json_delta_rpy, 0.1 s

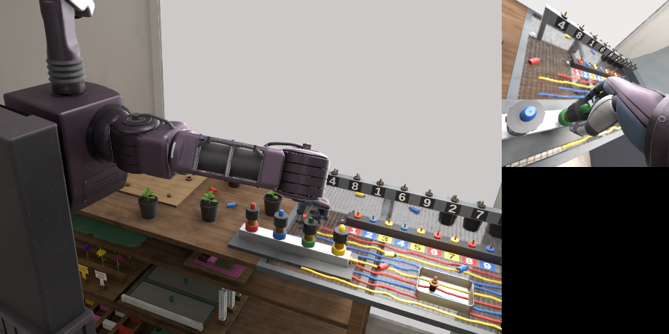R 454 -371 116, -1 0 -100, 88 -48 -1, 29, tips 13 11 105, 13 68 106, 5 37 62, -8 34 55, -18 33 50. Base. Camera -481 -747 773, 76 46 -45, 54 -84 5

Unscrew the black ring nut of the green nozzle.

{"arm": {"position": {"x": 0.4, "y": -0.2, "z": -0.4}, "rotation": {"roll": -0.2, "pitch": 0.0, "yaw": -9.6}}}
